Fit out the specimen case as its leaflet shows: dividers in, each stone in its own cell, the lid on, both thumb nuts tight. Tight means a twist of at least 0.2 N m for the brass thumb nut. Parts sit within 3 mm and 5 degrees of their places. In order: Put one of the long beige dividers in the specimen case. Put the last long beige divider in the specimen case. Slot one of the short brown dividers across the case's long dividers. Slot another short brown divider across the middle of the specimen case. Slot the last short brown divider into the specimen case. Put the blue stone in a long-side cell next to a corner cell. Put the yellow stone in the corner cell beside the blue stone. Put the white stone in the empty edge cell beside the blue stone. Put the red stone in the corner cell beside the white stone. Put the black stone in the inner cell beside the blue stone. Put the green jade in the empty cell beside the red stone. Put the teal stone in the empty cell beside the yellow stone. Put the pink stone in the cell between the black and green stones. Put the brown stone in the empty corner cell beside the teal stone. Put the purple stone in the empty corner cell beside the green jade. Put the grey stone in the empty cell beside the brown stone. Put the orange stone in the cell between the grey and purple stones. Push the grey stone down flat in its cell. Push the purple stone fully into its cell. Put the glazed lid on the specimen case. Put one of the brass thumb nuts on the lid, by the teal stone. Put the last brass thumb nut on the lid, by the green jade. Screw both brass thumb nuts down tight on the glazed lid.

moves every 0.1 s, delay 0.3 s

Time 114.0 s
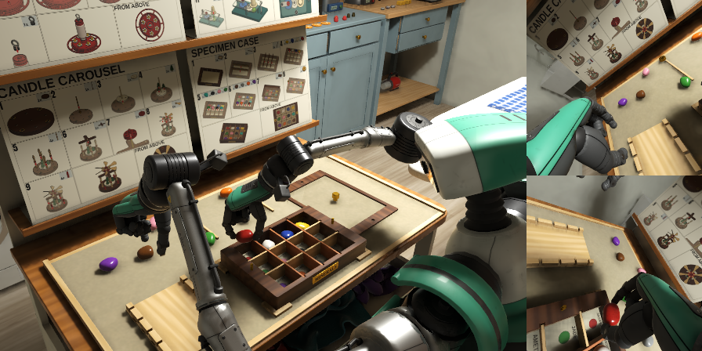C530 R495660455503600502401502510021t515521625i515571625m507545563r490543556l478542551e590619498 L455633417500600500572500430022t515479624i515427626m506457574r490460566l479461560e506633339

R500507500499499501500
R500514500
R501516500
R501511500
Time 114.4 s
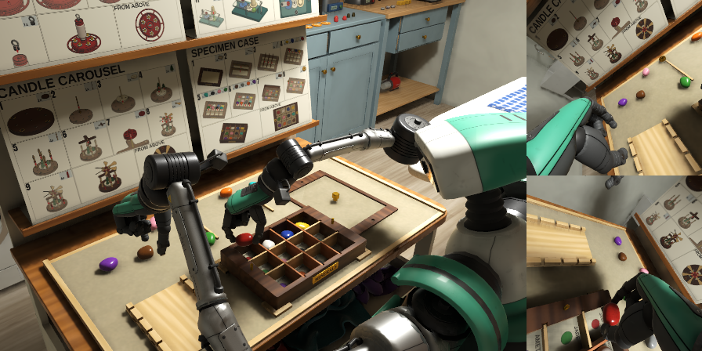C530 R495660455502600502400502510021t515521625i515571625m507545563r490543556l478542551e590620498 L455632417500600500572500430022t515479624i515427626m506457574r490460566l479461560e506633339

R501510500
hold
hold
R500503500500500499500
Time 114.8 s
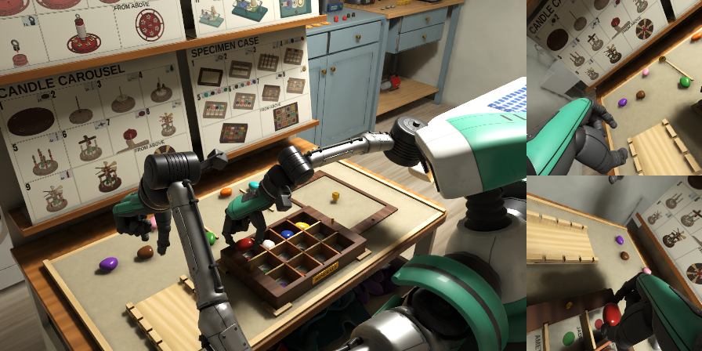C530 R495664455500600501400500509021t515521625i515570625m507545563r490543556l478542551e591621500 L455632417500600500572501430022t515479624i515427626m506457574r490460566l479461560e506633339

R501497500500500500500
R505496500500499500500
R509497501
R509501500500499499500e505495504
